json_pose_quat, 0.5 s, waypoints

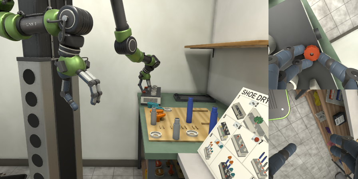R 199 -216 240, 37 0 -93, 93 0 37, 60, tips 0 -39 145, 12 38 146, -12 38 146. L 133 672 94, -1 0 -100, -96 29 1, 14, tips 0 16 145, 12 -23 147, -12 -7 144. Base. Camera 520 -685 396, -32 92 -21, 94 33 1
{"right": {"position": [0.199, -0.216, 0.240], "rotation": [0.134, 0.694, 0.695, 0.133], "gripper": 0.060, "thumb": [0.000, -0.039, 0.145], "index": [0.012, 0.038, 0.146], "middle": [-0.012, 0.038, 0.146]}, "left": {"position": [0.133, 0.672, 0.094], "rotation": [0.002, 0.595, -0.804, -0.002], "gripper": 0.014, "thumb": [0.000, 0.016, 0.145], "index": [0.012, -0.023, 0.147], "middle": [-0.012, -0.007, 0.144]}, "base": [0.000, 0.000, 0.000]}

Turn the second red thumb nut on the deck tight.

{"right": {"position": [0.199, -0.219, 0.239], "thumb": [0.000, -0.040, 0.145], "index": [0.012, 0.037, 0.146], "middle": [-0.012, 0.037, 0.146]}, "left": {"position": [0.148, 0.632, 0.128], "rotation": [0.000, 0.573, -0.820, -0.003], "gripper": 0.052, "thumb": [0.000, 0.035, 0.145], "index": [0.012, -0.032, 0.147], "middle": [-0.012, -0.035, 0.146]}}
